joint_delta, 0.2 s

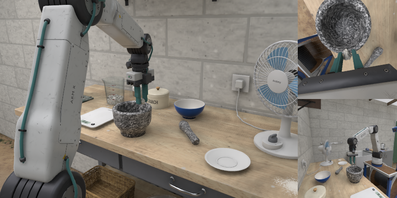R joints -18 19 96 0 65 -66, 796 147 1045, 0 0 -100, 99 -11 0, 27. Camera -3 -488 1386, 76 57 -31, 59 -81 -3

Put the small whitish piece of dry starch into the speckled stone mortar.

R459527469500504461498
